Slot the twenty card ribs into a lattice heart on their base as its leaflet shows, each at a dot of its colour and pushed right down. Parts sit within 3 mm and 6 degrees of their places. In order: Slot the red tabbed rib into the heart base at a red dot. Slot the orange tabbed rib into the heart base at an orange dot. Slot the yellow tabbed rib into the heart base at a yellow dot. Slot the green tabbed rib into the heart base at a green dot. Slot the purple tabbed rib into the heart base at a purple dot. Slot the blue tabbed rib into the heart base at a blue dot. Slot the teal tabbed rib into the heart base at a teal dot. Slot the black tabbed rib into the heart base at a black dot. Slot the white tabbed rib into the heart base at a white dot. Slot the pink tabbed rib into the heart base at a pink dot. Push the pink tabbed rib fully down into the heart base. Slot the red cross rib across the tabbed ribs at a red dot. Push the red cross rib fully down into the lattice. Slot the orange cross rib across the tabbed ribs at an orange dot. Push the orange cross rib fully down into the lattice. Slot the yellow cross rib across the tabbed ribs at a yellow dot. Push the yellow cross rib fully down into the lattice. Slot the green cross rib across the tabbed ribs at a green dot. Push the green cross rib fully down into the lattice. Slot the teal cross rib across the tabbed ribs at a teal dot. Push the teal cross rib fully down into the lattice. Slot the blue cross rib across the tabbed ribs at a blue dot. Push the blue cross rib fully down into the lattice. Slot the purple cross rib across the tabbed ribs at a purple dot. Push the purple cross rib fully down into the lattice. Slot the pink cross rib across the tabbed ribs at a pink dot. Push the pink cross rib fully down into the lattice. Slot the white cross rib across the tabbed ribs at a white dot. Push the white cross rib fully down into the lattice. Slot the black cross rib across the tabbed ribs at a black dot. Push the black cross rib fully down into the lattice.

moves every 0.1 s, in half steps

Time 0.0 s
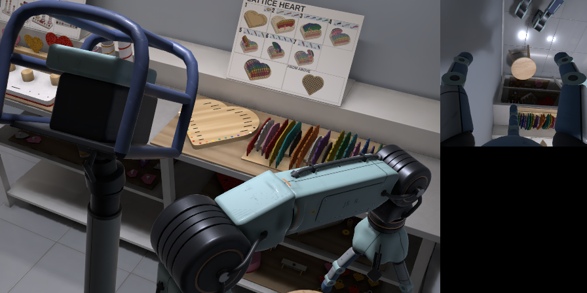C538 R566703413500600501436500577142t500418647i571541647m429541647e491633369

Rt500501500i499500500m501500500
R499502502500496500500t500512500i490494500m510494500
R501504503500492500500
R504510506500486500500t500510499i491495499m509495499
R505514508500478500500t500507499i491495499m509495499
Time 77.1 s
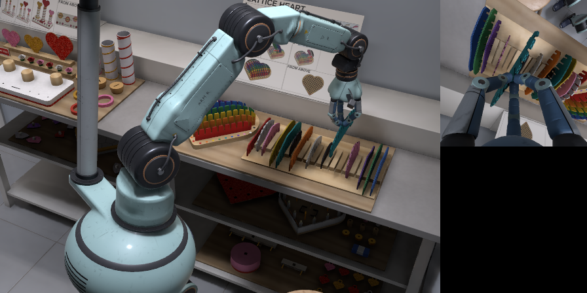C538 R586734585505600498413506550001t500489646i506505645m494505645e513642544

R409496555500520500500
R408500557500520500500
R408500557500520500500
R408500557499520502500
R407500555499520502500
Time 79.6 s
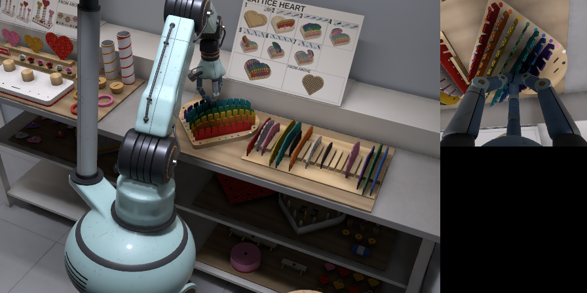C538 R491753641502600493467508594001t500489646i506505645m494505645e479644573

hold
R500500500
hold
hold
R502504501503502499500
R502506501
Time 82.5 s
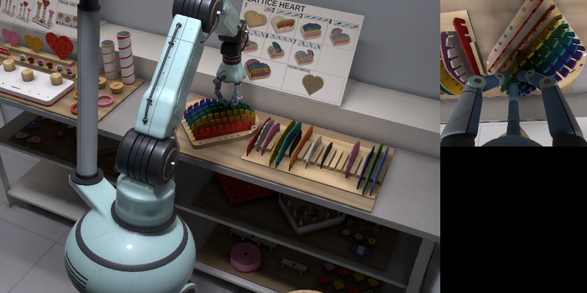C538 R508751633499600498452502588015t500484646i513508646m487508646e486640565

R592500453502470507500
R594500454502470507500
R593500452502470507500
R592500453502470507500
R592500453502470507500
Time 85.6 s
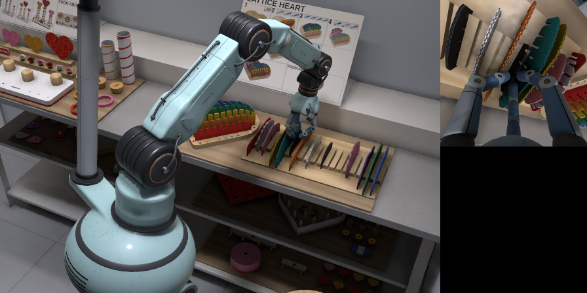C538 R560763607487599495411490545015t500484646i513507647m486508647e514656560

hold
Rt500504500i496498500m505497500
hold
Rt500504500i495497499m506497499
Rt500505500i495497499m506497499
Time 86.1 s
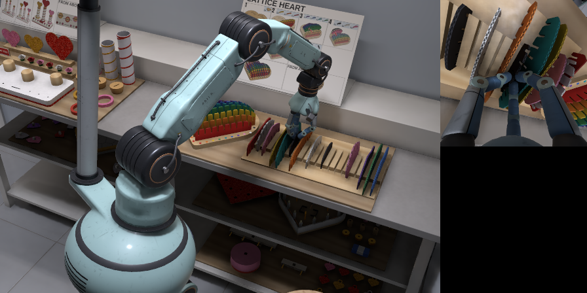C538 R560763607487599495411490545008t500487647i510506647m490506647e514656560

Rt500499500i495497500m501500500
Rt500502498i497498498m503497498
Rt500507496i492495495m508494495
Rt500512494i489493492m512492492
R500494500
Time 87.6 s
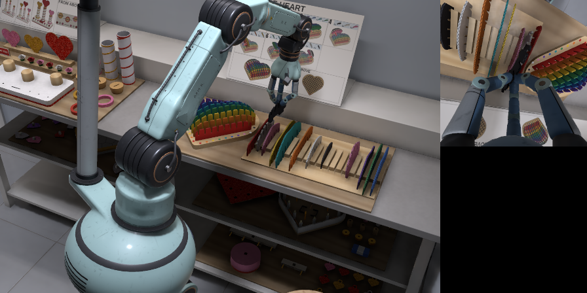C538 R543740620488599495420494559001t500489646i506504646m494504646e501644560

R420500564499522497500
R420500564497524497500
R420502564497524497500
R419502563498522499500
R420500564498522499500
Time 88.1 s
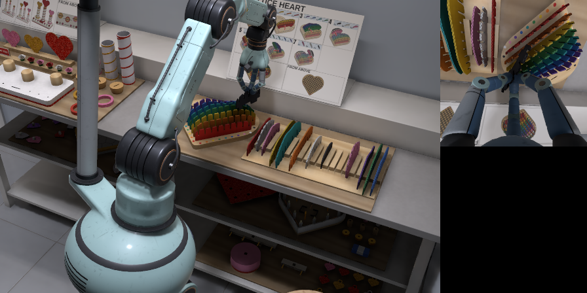C538 R523740635490599495433497574001t500489646i506504646m494504646e492645568

R420498564499524497500
R420500564497524497500
R421500562496522499500
R419502563498522499500
R420502564498522499500
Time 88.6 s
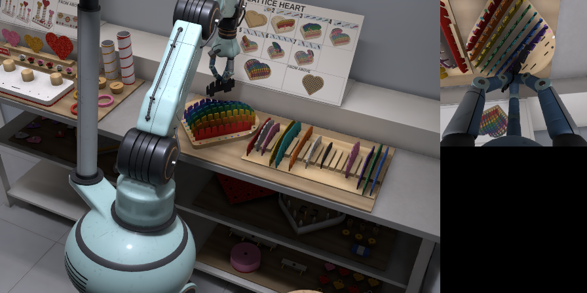C538 R499740655491599494453501588001t500489646i506504646m494504646e483652578

R424504561498522499500
R433520554498520499500
R451544539498514499500
R473562522500508500500
R488568508
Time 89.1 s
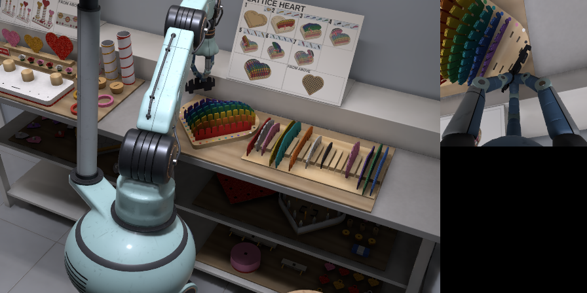C538 R483746666491599493466504594001t500489646i506504646m494504646e476664588

R497558501
R502544501
R500530500500500500500
R500516500
R500508500
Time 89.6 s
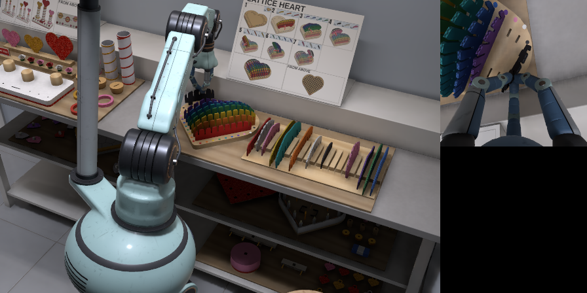C538 R483759667491599493467504594001t500489646i506504646m494504646e477668590

hold
hold
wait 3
R501502498502500501500
R501504498504502500500
R501506498506502500500
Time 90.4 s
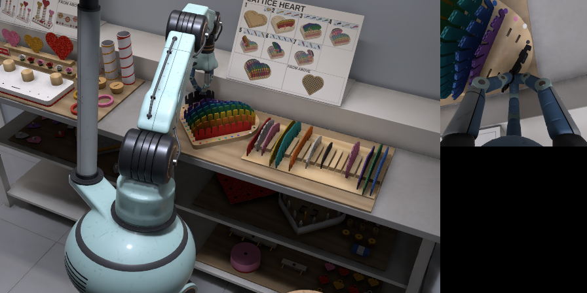C538 R483760667491599494467503594001t500489646i506504646m494504646e477667590

R500510500
R500514500
R500516500
R500514500
R500510500
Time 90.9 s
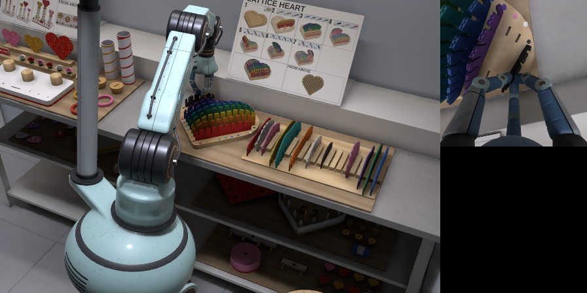C538 R483763667491599496468501595001t500489646i506504646m494504646e477667590

hold
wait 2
Rt500505498i494496497m506496497
Rt500499500i499500500m501500500
Rt500498500i502501500m498501500
R500504500t500496500i504502500m496502500
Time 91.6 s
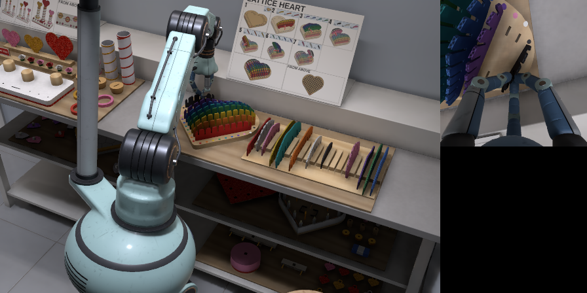C538 R483764667491599496468501595004t500487647i507505646m493505646e477667590

hold
hold
Ri503501500m496501500
hold
R500490500i503501500
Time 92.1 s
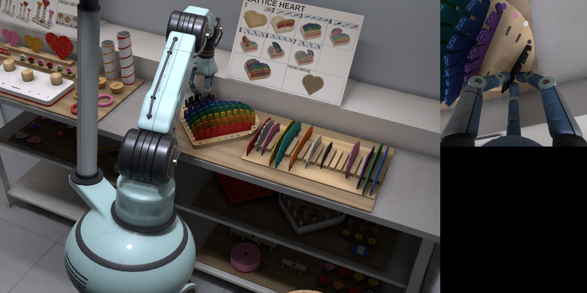C538 R483764667491599496468501595013t500484647i512507646m488507646e477668590

R500476500i502501501
R503456497
R509434493500496500500
R525438473499488497500m499500501
R550466446498478495500
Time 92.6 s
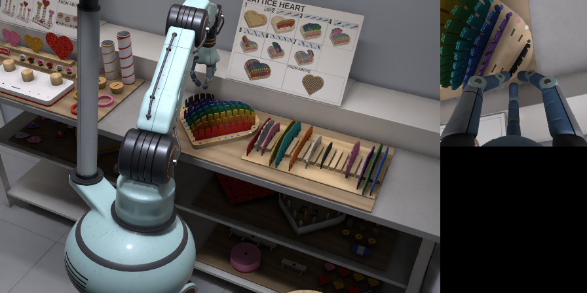C538 R485752664492600496464501593015t500484647i514508647m487507646e478660586

R568488427498470495500
R572498422498466495500
R572500422498466495500
R572500422498466495500
R573500420498466495500
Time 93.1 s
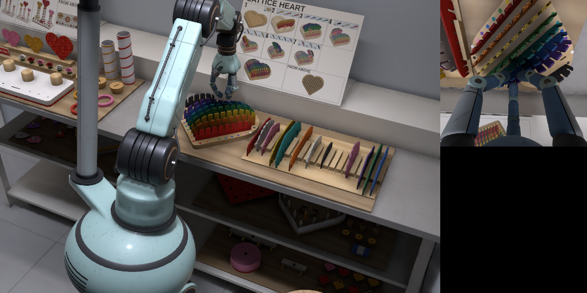C538 R505750643498600494437504578016t500484647i514508647m486508647e485647573

R573500420498468493500
R574498421500468494500
R573498420500466494500
R570500422500466494500
R568502427500468494500
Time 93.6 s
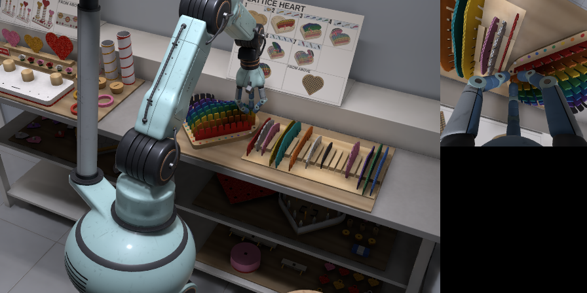C538 R526750622506600495416508554016t500484647i514508647m486508647e490638560

R550510446500478496500
R529524468499488497500
R511528489
R503520497498498499500
R500510500
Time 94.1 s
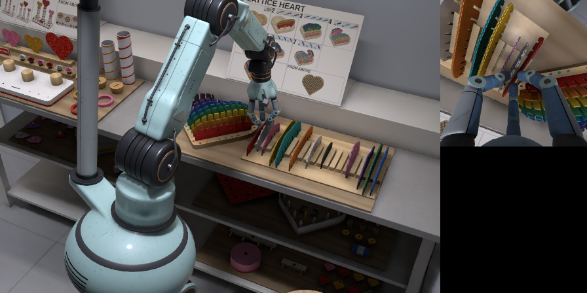C538 R533755614508600496411509544016t500484647i514508647m486508647e494638558

R500504500
hold
hold
R500510500502500501500
R498520499
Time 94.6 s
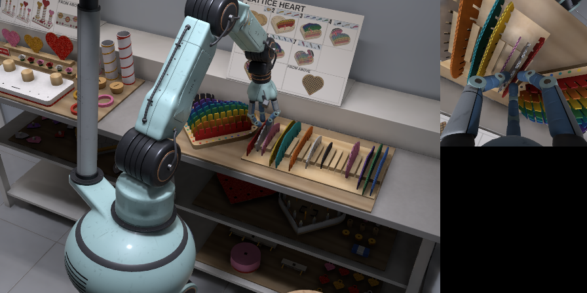C538 R533757614508600496411509544016t500484647i514508647m486508647e494639559

R498526499
R500524500
R500518500
R500510500
hold
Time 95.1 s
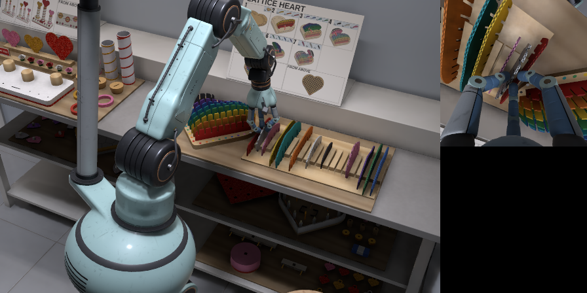C538 R533762613508600496411509544016t500484647i514508647m486508647e495641561

hold
hold
Rt500505500i495497500m505497500
hold
Rt500505500i495497499m506497499
Rt500501500i495497499m502499499
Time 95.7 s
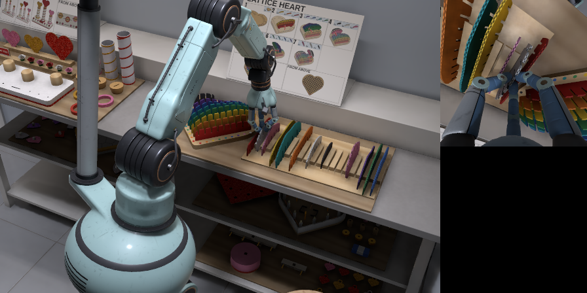C538 R533762613508600496411509544008t500488647i510506647m489506648e495641561

Rt500501499i498499499m502499499
Rt500506497i494496496m507495496
Rt500510495i490493494m511493494
Rt500512494i488492492m513491492
R500494500t500512494i490492493m511492493
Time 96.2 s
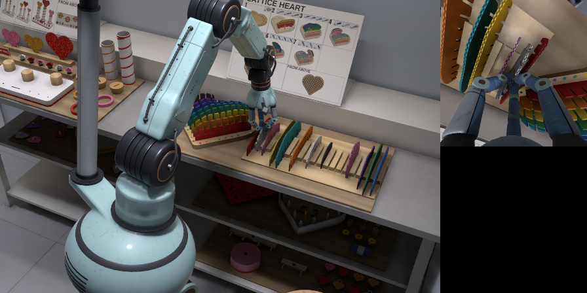C538 R533762613508600496411509544002t500489646i506505646m494505646e495641561

R500480500m510492493
R500456500
R500430500
R493414508500502500500
R480408518500508500500
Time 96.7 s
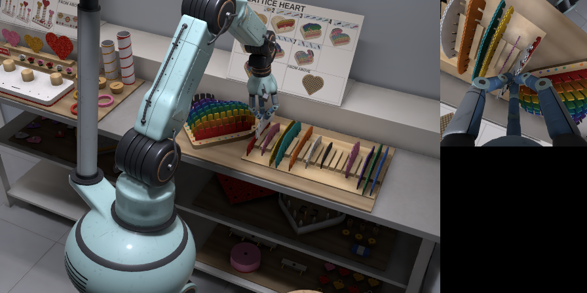C538 R532748614508600497411509544001t500489646i506505645m494504646e491635555

R461428535497518501500i491492494m509491493
R438462556499526502500
R423488567500532500500
R419498572500534500500
R419502572500534500500i492491494m509490493
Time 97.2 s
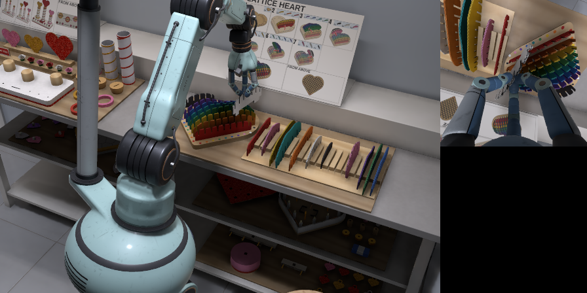C538 R516737629507600494425509565001t500489646i506504645m494504646e484635560

R417502573502536501500
R417500573502536501500
R420500570501534503500
R422502571501534503500
R420502570502534501500m508490494
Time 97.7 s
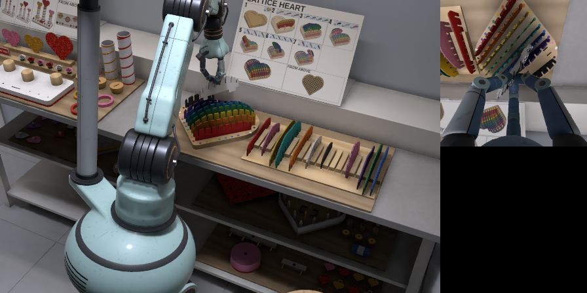C538 R493737648504600492450509586001t500489647i506504645m494504646e477644573

R427514562502530501500
R441538550502524501500
R464558533502516501500
R484568515
R496564505i493491495m507490494
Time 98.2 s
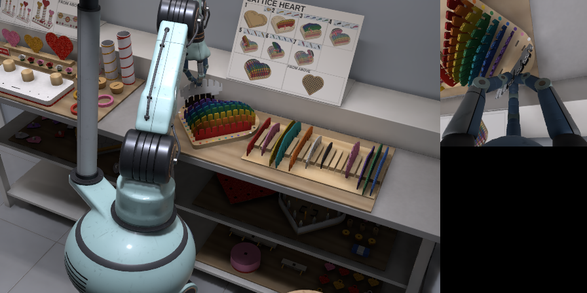C538 R479747660503600492468508594001t500489647i506504645m494504646e472655584

R500548500
R501534498
R500520500
R500510500
Rt500513493i494491494
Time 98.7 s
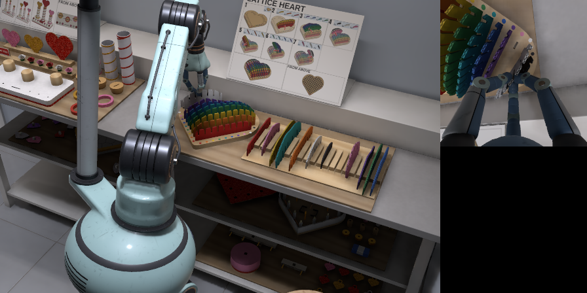C538 R479757660502600492468508594001t500489647i506504646m493504646e472658586

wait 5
Ri495491495m506490494
hold
hold
R500502500501500498500
R500506500503498499500
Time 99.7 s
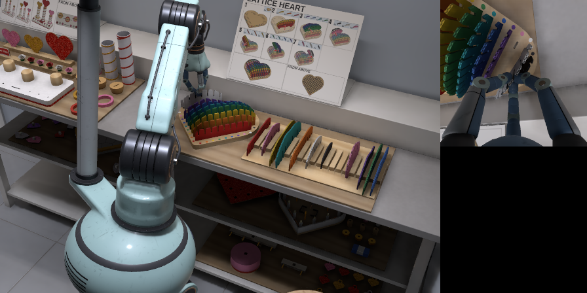C538 R479757660503600493468508594001t500489647i506504645m493503646e472658586

R498510499503498499500
R498514499503498499500
R500518500
R500518500
R500514500t500514492m505490495
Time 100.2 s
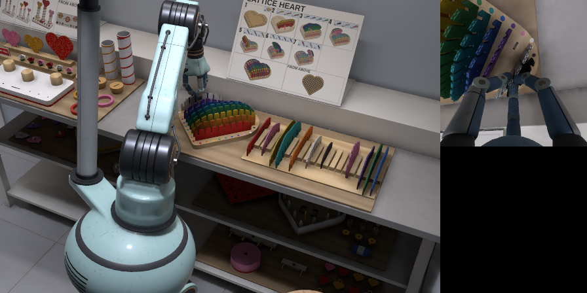C538 R479761660504600495466506594001t500489647i506504645m493503646e472659586

R500508500
hold
R500502500
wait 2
Rt500507497i498495498m503495498
Rt500500501i499500500m501500500
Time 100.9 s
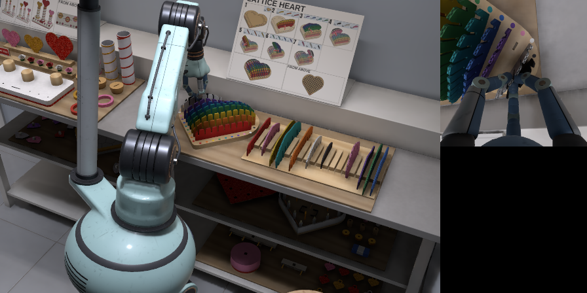C538 R479762660504600495466506594002t500488647i507504646m493504646e472659587

Rt500498500i502501500m498501500
Rt500496499i504502500m496502500
hold
Rm497501500
Ri503501500m497502500
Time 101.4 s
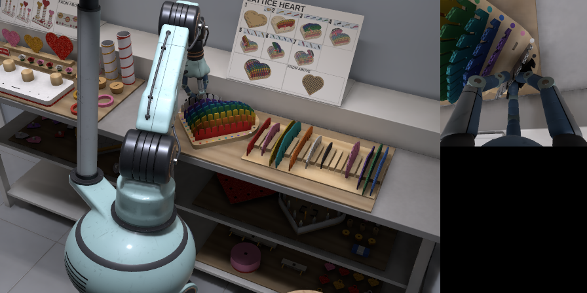C538 R479763660504600495466506594011t500484646i510506646m489506646e472659587

Ri503501500m497502500
R500492500i503501501
R500478500i502501501
R506458496
R517440489500498500500
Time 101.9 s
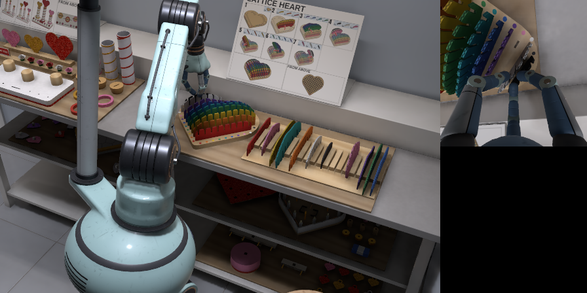C538 R480758660504600495466506594015t500484646i513507646m487508646e472657585

R538446474499492497500
R565472458498488495500
R582494445498486495500
R588498441498484495500
R588498441498484495500
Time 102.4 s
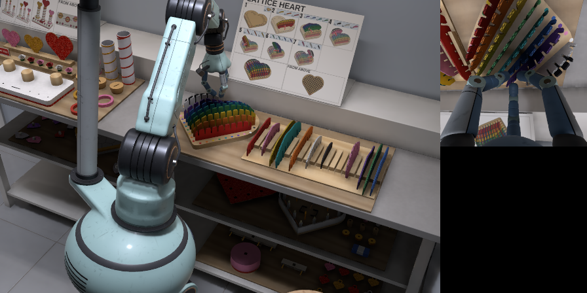C538 R500750646508600495455509589015t500484646i514507646m487508646e479647576

R586500442498484495500
R584500442498484495500
R586498442498484493500
R586498441498484493500
R584500442498484495500
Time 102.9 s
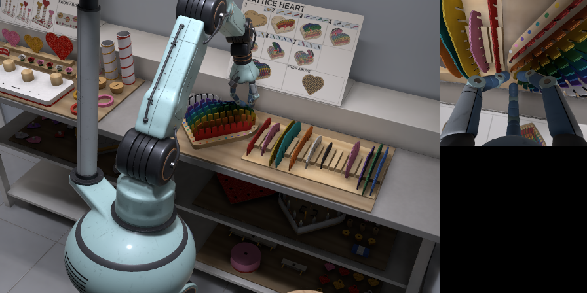C538 R524750631514599495442512581015t500484646i514507646m487508646e487642566

R586500442500484494500
R588500441500484494500
R586498441498486493500
R586498442498486493500
R586500442500484494500
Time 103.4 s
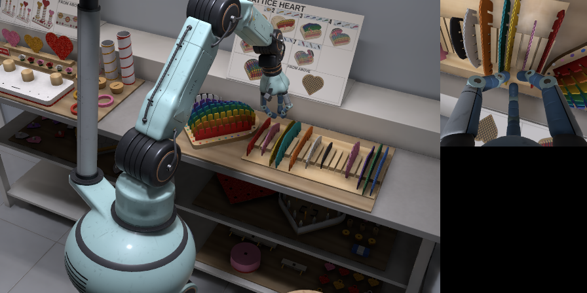C538 R548750615520598498431515571015t500484646i514507646m487508646e495639558

R586500442500484494500
R586498441500484494500
R586498441500484494500
R584500442500484494500
R584500442500484494500
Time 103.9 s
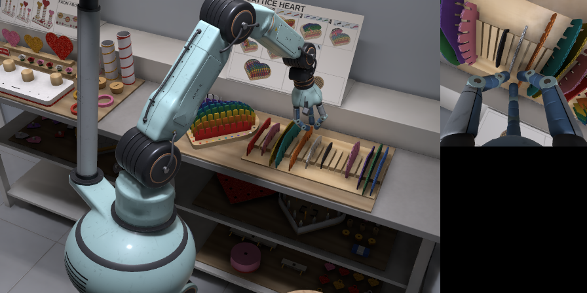C538 R572750599525597502422519560015t500484646i514507646m487508646e503639550

R586500442502486494500
R586500442502486494500
R583500444500484494500
R577500448500486494500
R561504457501490496500
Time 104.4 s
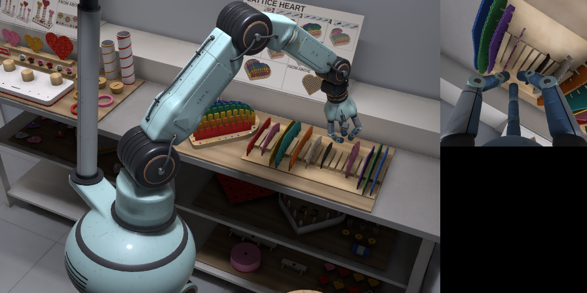C538 R595750584529596507416522549015t500484646i514507646m487508646e512642544

R541514471501492496500
R523518485
R508516495
R501508498500500500500
hold
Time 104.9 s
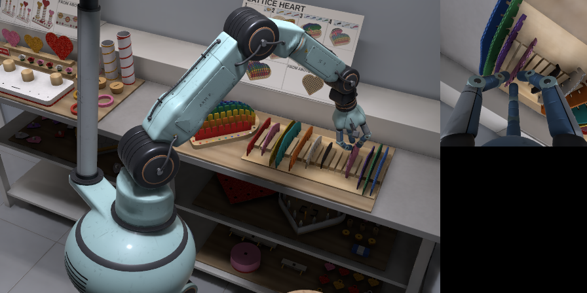C538 R599753581529595508414522547015t500484646i514507646m487508646e516645543

R500500500
hold
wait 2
R497512503
R496524505
R499528504
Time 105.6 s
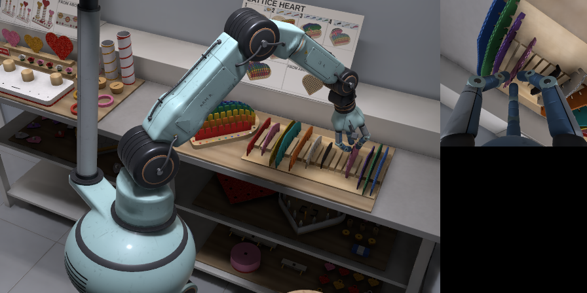C538 R599755581529595508414522547015t500484646i514507646m487508646e517646543

R500526500
R503518497
R505508498
R503504499
R501502498
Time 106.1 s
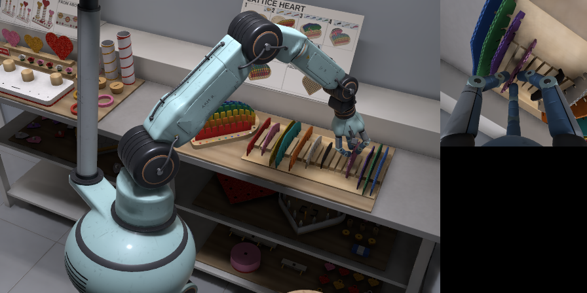C538 R599760581529595508414522547015t500484646i514507646m487508646e519648544

hold
hold
hold
Rt500504500i496498500m504498500
hold
Rt500504500i496498500
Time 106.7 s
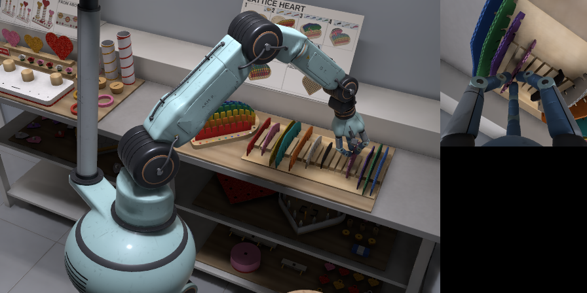C538 R599760581529595508414522547009t500487646i511506647m489506646e519648544

Rt500504500i495498500m504498500
Rt500499500i499500500m504498500
Rt500502499i497498498m502498499
Rt500506496i493495495m506496495
Rt500511495i488493492m510493492
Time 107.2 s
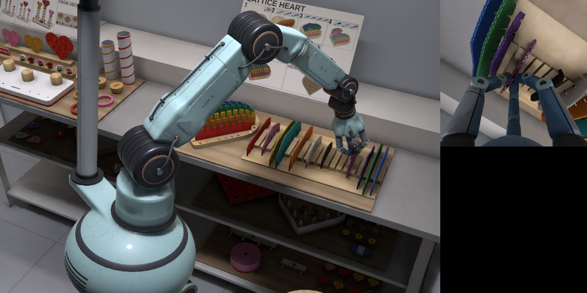C538 R599760581529595508414522547003t500488646i507505645m493505645e519648544

R500492500i488492492m511493492
R500480500t500510495
R500458500
R500432500
R492416505
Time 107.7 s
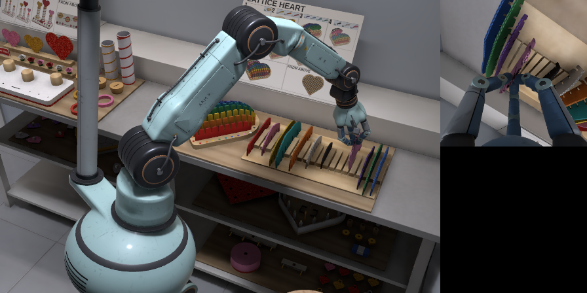C538 R599749581530595508414522547001t500489646i505505645m494505645e516644542

R477412515500504500500
R455426530500510500500
R430460544499514502500
R416488554501516503500
R412496559501516503500
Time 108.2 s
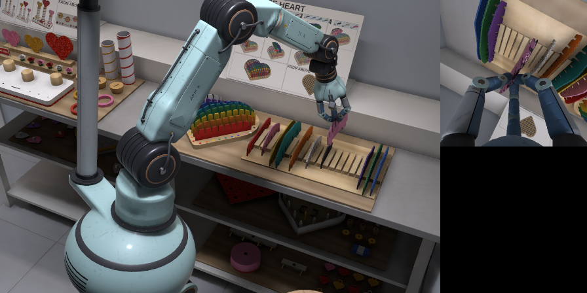C538 R582736592530595506420521556001t500489646i505505645m494505645e503635542

R412498559501516503500
R411500556501516503500
R412500557501516503500
R411502556500518504500
R410500558503518503500
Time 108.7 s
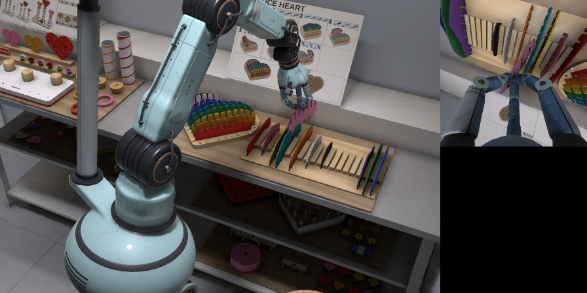C538 R560736606529596502429520567001t500489646i505505645m494505645e494632547

R412500557503516503500
R412500557503516503500
R410500558501518503500
R411500556501516503500
R411500556503516503500m510493494
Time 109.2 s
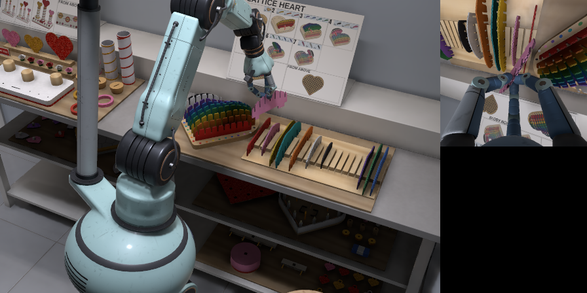C538 R532736623527596499441517579001t500489646i505505645m494505645e486632553

R411500556503516503500
R412500557503516503500
R410500558503518503500
R410500558504518501500
R410500558504516501500
